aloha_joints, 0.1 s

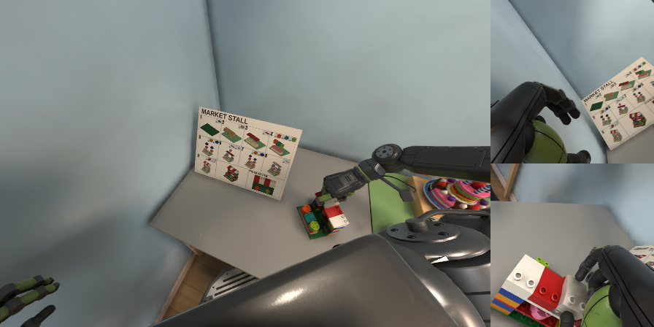R joints 29 103 -68 112 142 -51 -106, 238 -381 107, -3 9 -100, 13 99 8, 27, tips 17 18 107, 16 76 108, 6 45 63, -10 42 56, -22 42 50. L joints 54 133 -110 135 23 58 29, 197 302 271, 55 -54 -64, -45 46 -77, 42, tips 15 -18 124, 24 -76 126, 6 -75 125, -10 -40 66, -21 -39 59. Torso joints 412. Base. Head -19 51. Camera 90 -25 636, 60 -21 -77, -32 -95 0
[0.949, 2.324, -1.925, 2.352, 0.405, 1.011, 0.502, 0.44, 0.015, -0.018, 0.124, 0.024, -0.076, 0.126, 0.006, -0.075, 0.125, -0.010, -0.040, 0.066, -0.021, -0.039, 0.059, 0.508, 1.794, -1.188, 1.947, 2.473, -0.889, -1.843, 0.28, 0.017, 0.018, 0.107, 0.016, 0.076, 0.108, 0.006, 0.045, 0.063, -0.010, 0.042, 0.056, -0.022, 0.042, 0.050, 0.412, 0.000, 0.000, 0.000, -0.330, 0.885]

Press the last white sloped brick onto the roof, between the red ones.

[0.949, 2.323, -1.924, 2.352, 0.405, 1.010, 0.503, 0.44, 0.015, -0.018, 0.124, 0.024, -0.076, 0.126, 0.006, -0.075, 0.125, -0.010, -0.040, 0.066, -0.021, -0.039, 0.058, 0.498, 1.764, -1.181, 1.917, 2.460, -0.909, -1.825, 0.13, 0.017, 0.024, 0.106, 0.017, 0.070, 0.106, 0.006, 0.045, 0.063, -0.010, 0.042, 0.057, -0.021, 0.042, 0.050, 0.412, 0.000, 0.000, 0.000, -0.330, 0.885]
